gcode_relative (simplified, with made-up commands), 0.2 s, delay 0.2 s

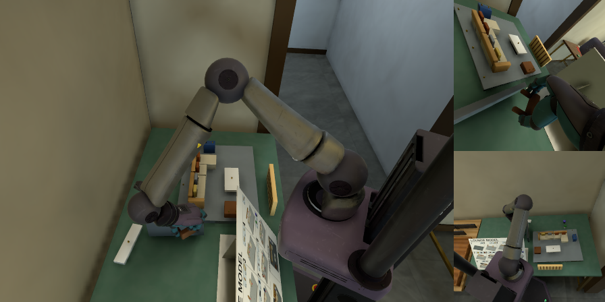R 410 169 116, 0 0 -100, -45 -89 0, 53, tips 15 13 124, 24 81 125, 6 81 125, -10 43 56, -22 42 51. Base. Camera 112 560 889, 31 -67 -68, -89 -45 4

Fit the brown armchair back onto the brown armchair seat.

G91 G1 X-17.2 Y-40.6 Z4.9 A0.0 B0.0 C-7.1 S37.8
M100 (thumb) 0.9 1.4 -0.8
